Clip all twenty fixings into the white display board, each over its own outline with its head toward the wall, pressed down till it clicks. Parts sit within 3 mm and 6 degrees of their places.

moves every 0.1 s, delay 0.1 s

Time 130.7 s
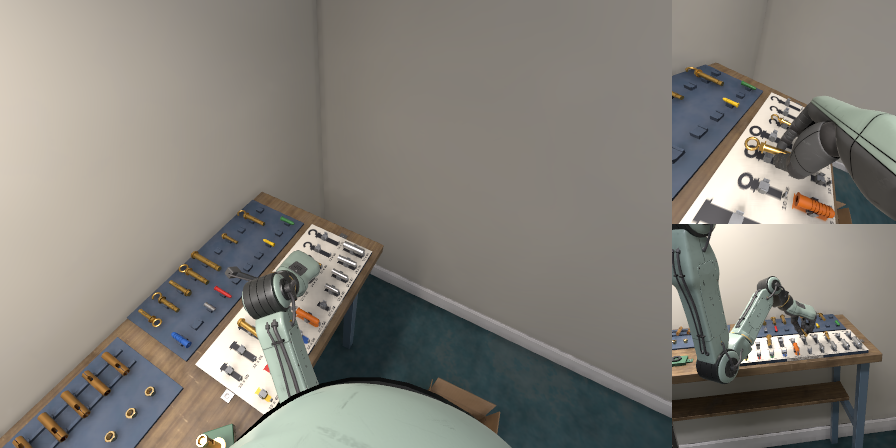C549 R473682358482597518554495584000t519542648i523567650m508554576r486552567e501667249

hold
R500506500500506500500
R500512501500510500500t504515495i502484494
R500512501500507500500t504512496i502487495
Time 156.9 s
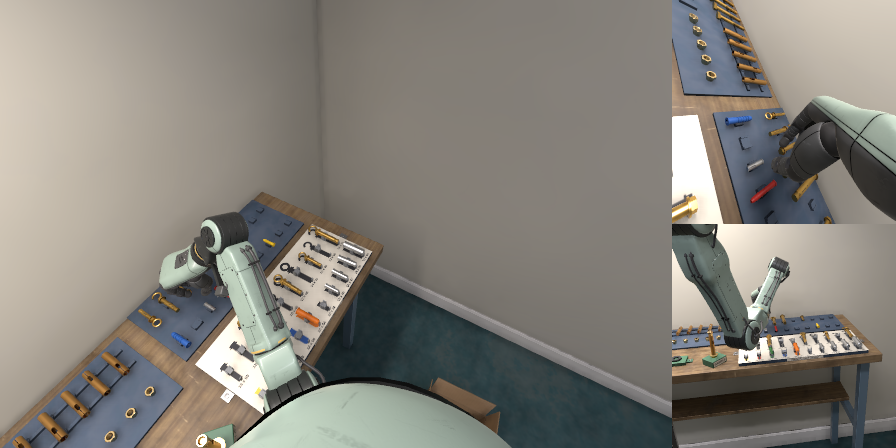C549 R412675349493599514403496476009t519536649i521576650m508552590r487549579e481655285

R476504516501472502500
R478504515501474501500
R479504514501476501500
R481505512501479502500
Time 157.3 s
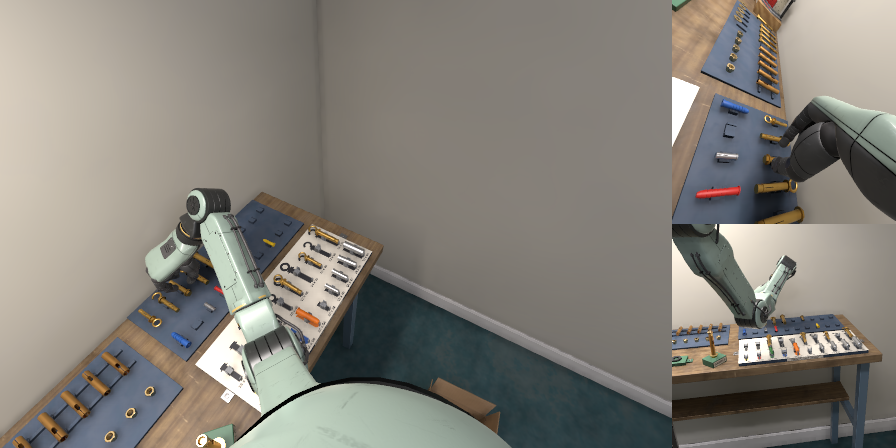C549 R402677356486598511421495439009t519536649i521576650m508552590r487549579e472643300

R484506510501482502500
R486507510501483501500
R487508509501485501500
R489511507501488501500
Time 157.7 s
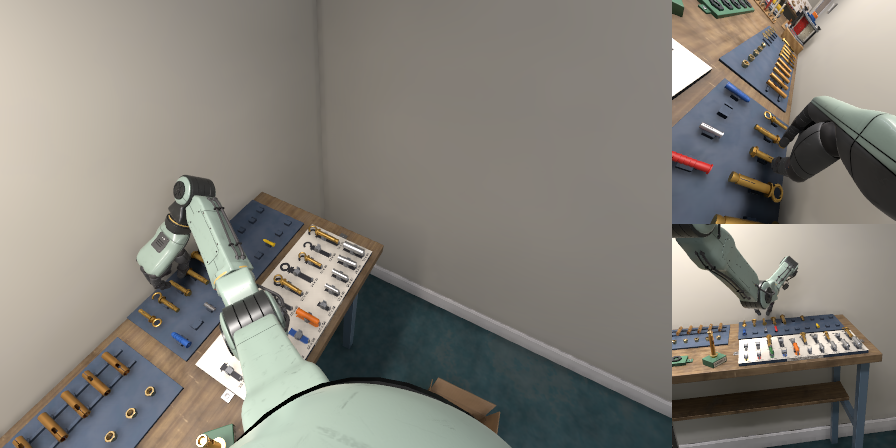C549 R395680360482598507440495420009t519536649i521576650m508552590r487549579e464631310

R494510505501492500500
R498504502
R500500500
hold
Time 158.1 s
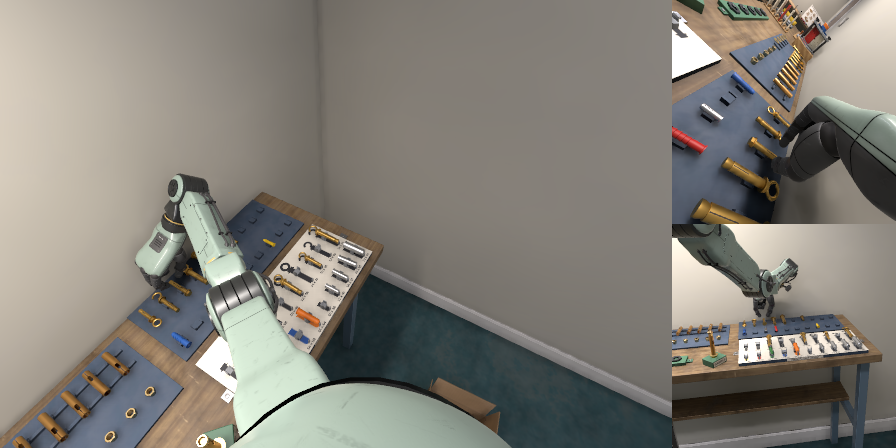C549 R393683361481598507446495416009t519536649i521576650m508552590r487549579e461626313

hold
hold
R500508500
R500514500
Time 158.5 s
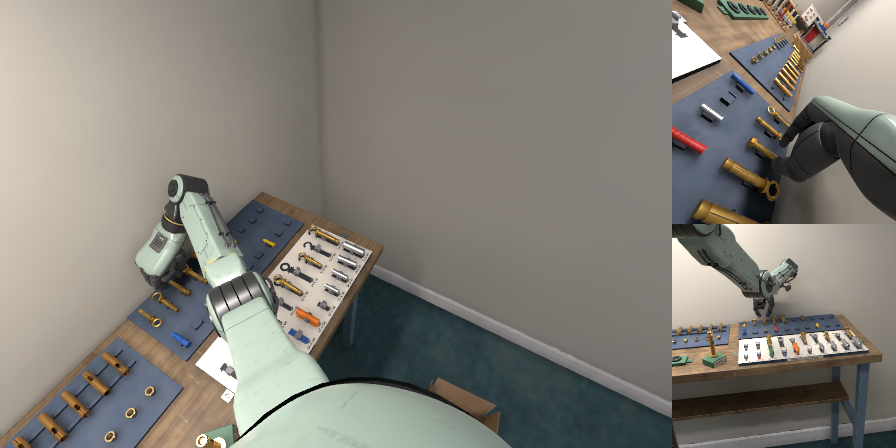C549 R393684361481598507445495416009t519536649i521576650m508552590r487549579e461626313

R500514500
R500511500t500502500
R500508500t500505500i500497500
R500504500t500505500
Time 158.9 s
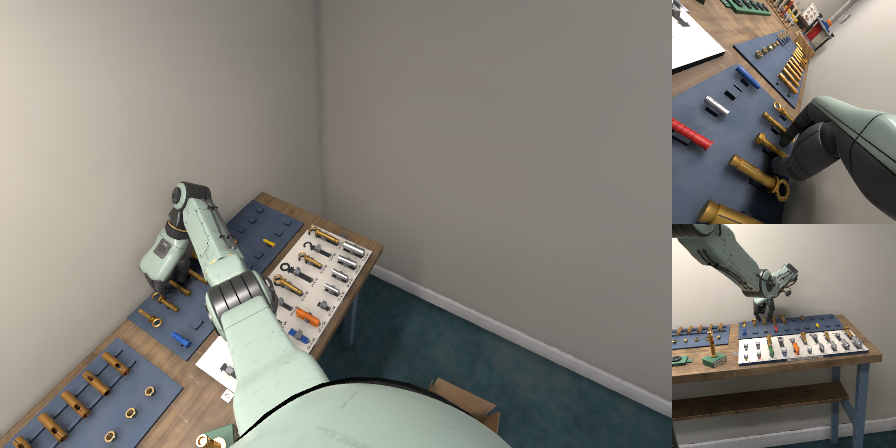C549 R393689361481598507445495416007t519538649i521576650m508552590r487549579e461625313

R501502500t500505500i500497500
Rt500505500i500496500
Rt500504500
Rt500505500i500496500
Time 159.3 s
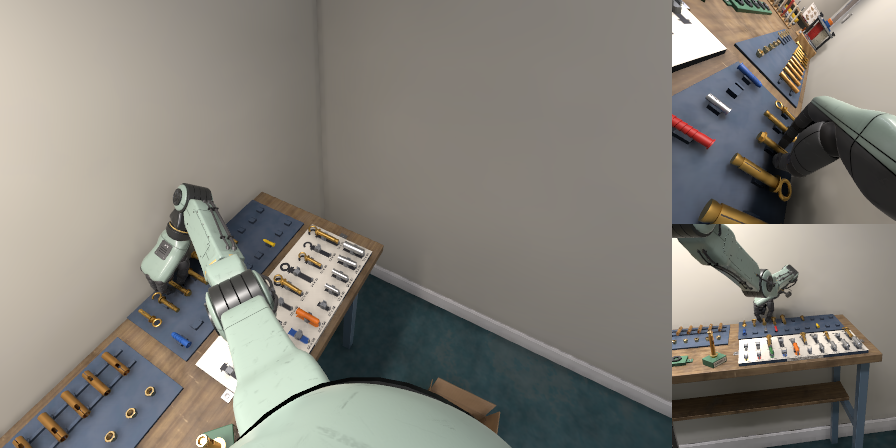C549 R393690361481598507445495416000t519543649i521572650m508552590r487549579e461626313

Rt500503499i500497499
Rt501509497i501491497m500500497r500500498
Rt502515494i503485494m500499496r500500496
Rt502517494i503484494
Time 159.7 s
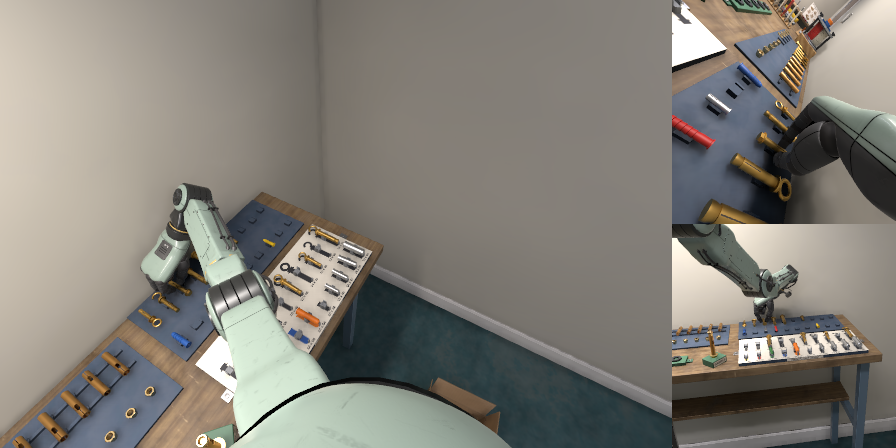C549 R393690361481598507445495416000t519545648i521570650m508552587r487549577e461626313

R500499500t502517494i503484494m500500496r500500497
R500496500m500500496r500500497e500495501
R500489500m500500496r500500497e500488501
R500482500m500500496r500501497e500481501
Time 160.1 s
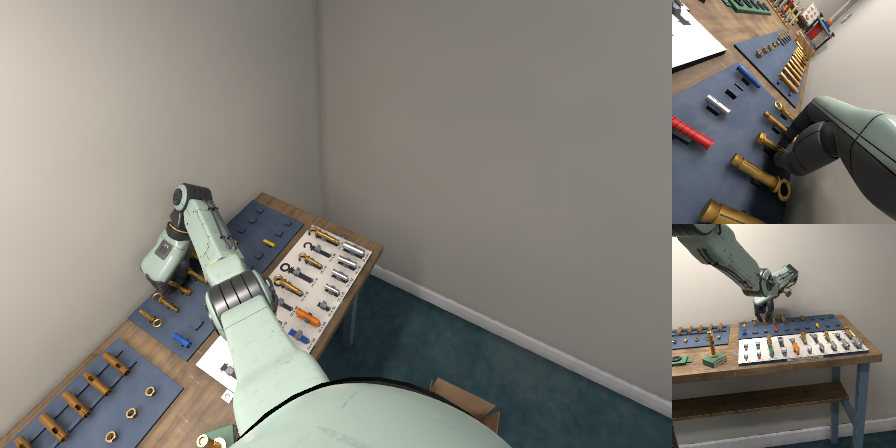C549 R393690361481598507445495416000t519545648i522570650m508552583r487549573e461625313

R500477500m500500496r500501497e500479500
R500472500e500480500
R500475499m500501497r500501497e500481500
R500480499e500480500
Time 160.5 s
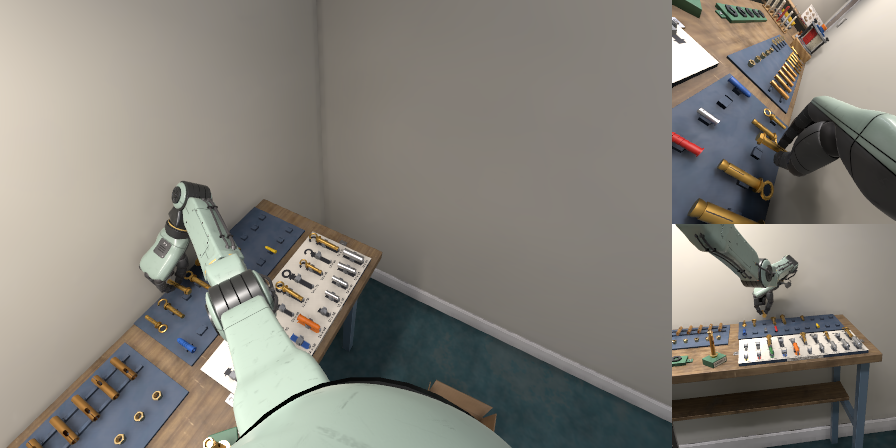C549 R393688362481598507445495416000t519545648i522570650m508552578r487550570e461626313

R500480500e500479500
R500479500t503517494m500501498r500501499e500479501
R501479500e500479501
R501480500e500479501
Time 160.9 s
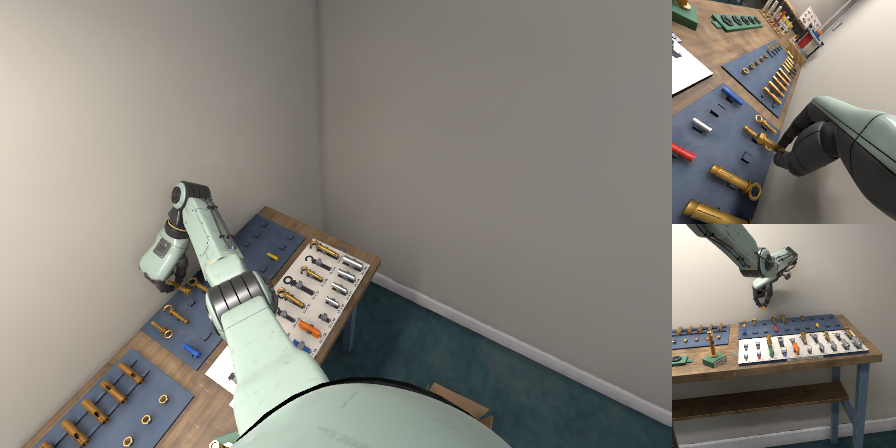C549 R393688361481598507445495416000t520545648i522570650m508554576r487551568e461626313

R500480500e500479501
R500481500e500479501
R500486500e500479501
R500493500
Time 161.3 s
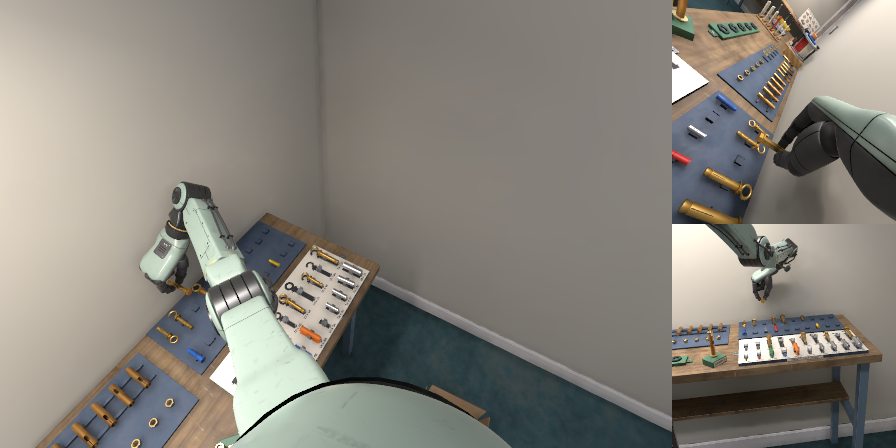C549 R393690362481598507445495416000t520545648i522570650m508554576r487551568e461625313

hold
hold
hold
hold
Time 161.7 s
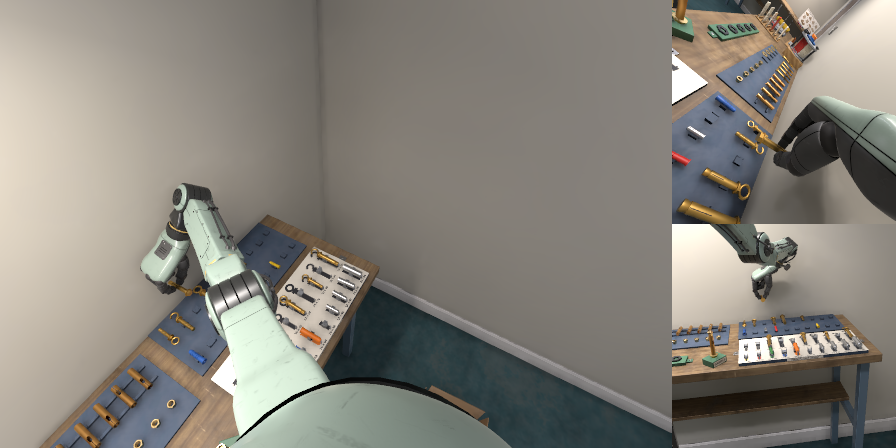C549 R393690361481598507445495416000t520545648i522570650m508554576r487551568e461625313

R504500496500506500500
R508501493500512500500
R511503490500516500500
R512502490500518500500
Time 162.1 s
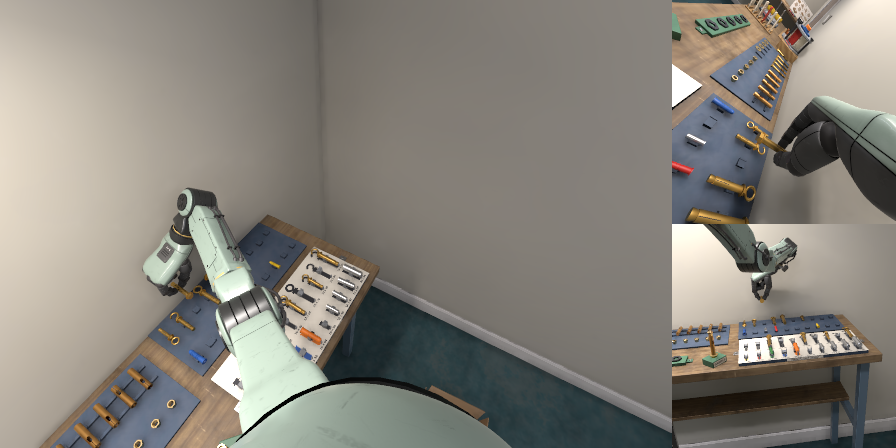C549 R396690359483598510433496426000t520545648i522570650m508554576r487551568e467636306

R512503489499519500500
R512503488499521500500
R514503487500524500500
R516504486500527500500
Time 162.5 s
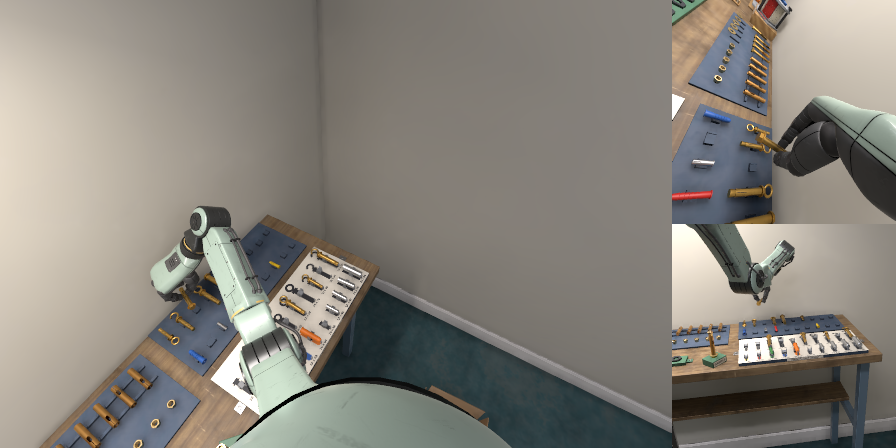C549 R402692354487598514412495452000t520545648i522570650m508554576r487551568e476650292

R518504484500530500500
R519505483500531500500
R519505483499532500500
R518505483499532500500
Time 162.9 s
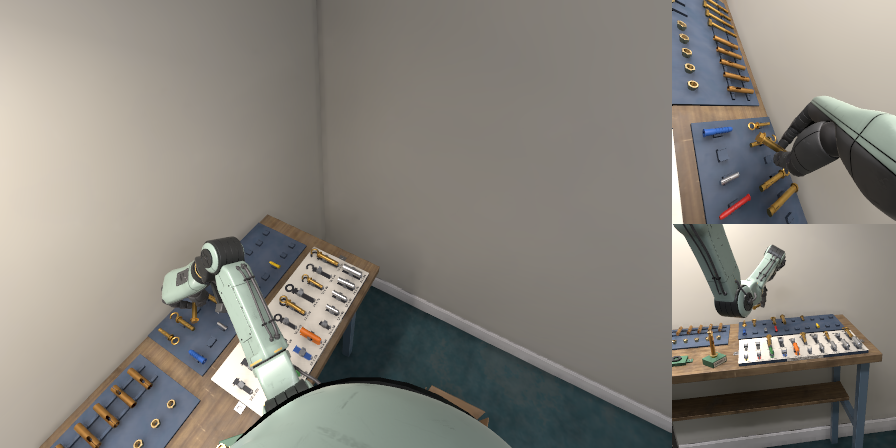C549 R410694347495598518400495498000t520545648i522570650m508554576r487551568e486661272

R518505483500532500500
R519506484500532500500
R519506484500531500500
R518506484500531500500
